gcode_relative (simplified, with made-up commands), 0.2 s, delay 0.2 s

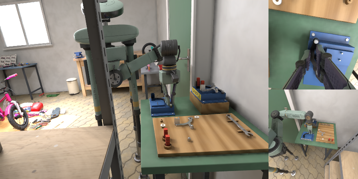R 495 276 877, 0 0 -100, 1 -100 0, 12. Base. Camera 1189 61 1177, -95 7 -31, 10 99 -9

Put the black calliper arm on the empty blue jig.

G91 G1 X0.0 Y0.0 Z0.0 A0.0 B0.0 C0.0 S21.9
